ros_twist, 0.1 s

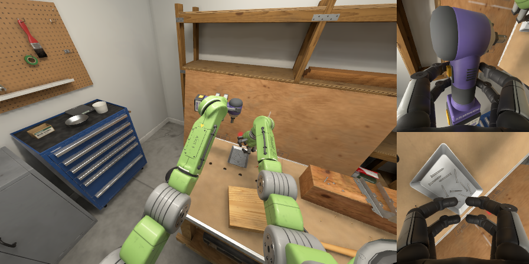R 723 -326 94, 34 9 -94, 87 34 35, 12, tips 18 -15 130, 18 12 130, -18 12 130, -18 -12 130. L 723 -152 391, 86 -31 -39, -37 14 -92, 46, tips 18 36 146, 18 -26 146, -18 -26 145, -18 30 146. Base. Camera 125 -7 708, 78 -4 -62, -5 -100 0

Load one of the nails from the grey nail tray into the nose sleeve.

right_twist: {linear: {x: 0.020, y: 0.002, z: -0.008}, angular: {x: -0.27, y: -0.02, z: 0.64}}
right_gripper: {position: 0.005}
right_thumb: {thumb_x: 0.000, thumb_y: 0.016, thumb_z: 0.006}
right_index: {index_x: 0.000, index_y: 0.000, index_z: 0.000}
right_middle: {middle_x: 0.000, middle_y: 0.000, middle_z: 0.000}
right_ring: {ring_x: 0.000, ring_y: -0.011, ring_z: 0.005}
left_twist: {linear: {x: 0.000, y: 0.000, z: 0.000}, angular: {x: 0.00, y: 0.00, z: 0.00}}
left_gripper: {position: 0.031}
left_thumb: {thumb_x: 0.000, thumb_y: 0.000, thumb_z: 0.000}
left_index: {index_x: 0.000, index_y: 0.000, index_z: 0.000}
left_middle: {middle_x: 0.000, middle_y: 0.000, middle_z: 0.000}
left_ring: {ring_x: 0.000, ring_y: 0.000, ring_z: 0.000}
cmd_vel: {linear: {x: 0.000, y: 0.000}, angular: {z: 0.00}}
